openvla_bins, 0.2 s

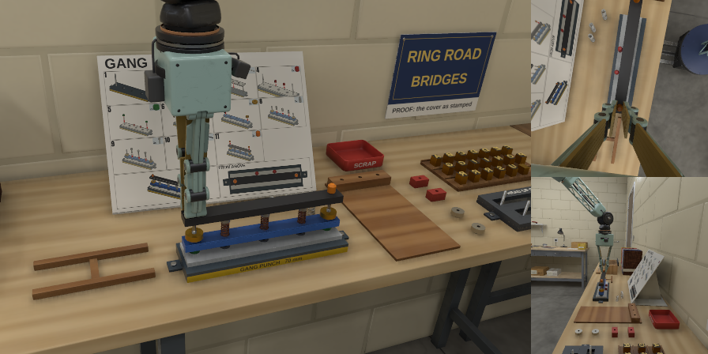R -113 35 774, -5 88 48, 37 46 -81, 13. Camera 533, 6 -88 -48

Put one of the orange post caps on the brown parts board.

129 122 125 128 128 128 0
